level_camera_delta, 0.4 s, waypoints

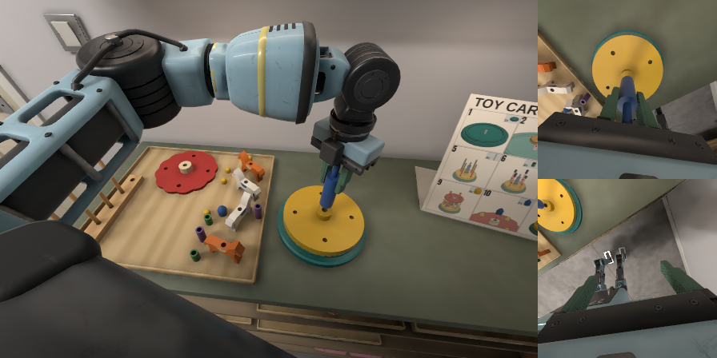R 303 124 5, 0 100 0, 92 0 -39, 110. L 131 324 306, 0 100 0, 62 0 -78, 28. Base. Head 23 46. Camera 488, 0 72 70, 100 0 0

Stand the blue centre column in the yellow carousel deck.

L501509500500500500490
